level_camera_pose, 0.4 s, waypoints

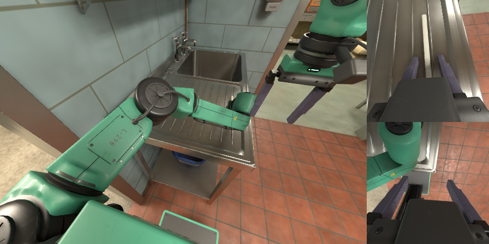R 233 223 231, 0 100 0, 96 0 -30, 80. L 249 415 470, 21 71 68, 96 0 -29, 40. Camera 1324, 0 73 68, 100 0 0
R558556308500600500596500470080 L562604367521571568596500471040

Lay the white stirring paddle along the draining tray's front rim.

L561595370521571568595500470040
